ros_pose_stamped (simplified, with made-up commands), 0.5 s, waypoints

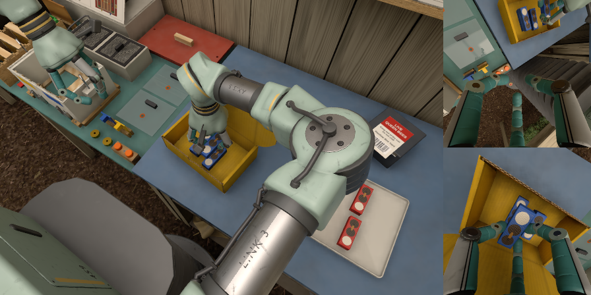R 476 -2 895, 0 0 -100, 14 99 0, 29, tips 0 -28 147, 18 11 145, -15 10 145. L 377 241 1041, -4 -42 -91, 8 -90 42, 34, tips 0 25 147, 21 -12 147, -22 -13 147. Base. Camera 208 -245 1524, 37 29 -88, 54 -84 -5
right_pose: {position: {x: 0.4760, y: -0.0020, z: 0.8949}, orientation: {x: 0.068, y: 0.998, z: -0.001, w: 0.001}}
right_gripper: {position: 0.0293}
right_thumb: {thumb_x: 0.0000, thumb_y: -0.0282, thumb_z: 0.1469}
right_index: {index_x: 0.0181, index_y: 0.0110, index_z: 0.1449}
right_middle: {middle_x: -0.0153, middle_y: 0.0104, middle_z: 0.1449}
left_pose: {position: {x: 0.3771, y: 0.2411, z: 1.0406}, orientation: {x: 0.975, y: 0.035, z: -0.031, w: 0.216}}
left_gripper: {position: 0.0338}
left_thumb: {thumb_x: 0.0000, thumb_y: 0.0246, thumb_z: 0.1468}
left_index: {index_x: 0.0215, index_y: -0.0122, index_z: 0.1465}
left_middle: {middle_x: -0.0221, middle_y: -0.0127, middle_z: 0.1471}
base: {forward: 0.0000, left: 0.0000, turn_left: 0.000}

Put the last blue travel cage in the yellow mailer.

right_pose: {position: {x: 0.4768, y: -0.0025, z: 0.8570}, orientation: {x: 0.068, y: 0.998, z: -0.001, w: 0.001}}
right_gripper: {position: 0.0137}
right_thumb: {thumb_x: 0.0000, thumb_y: -0.0152, thumb_z: 0.1419}
right_index: {index_x: 0.0192, index_y: 0.0043, index_z: 0.1438}
right_middle: {middle_x: -0.0154, middle_y: 0.0025, middle_z: 0.1432}
left_pose: {position: {x: 0.3771, y: 0.2410, z: 1.0406}, orientation: {x: 0.975, y: 0.035, z: -0.030, w: 0.215}}
left_gripper: {position: 0.0344}
left_thumb: {thumb_x: 0.0000, thumb_y: 0.0248, thumb_z: 0.1469}
left_index: {index_x: 0.0223, index_y: -0.0125, index_z: 0.1469}
left_middle: {middle_x: -0.0225, middle_y: -0.0127, middle_z: 0.1466}
base: {forward: 0.0005, left: 0.0000, turn_left: 0.000}
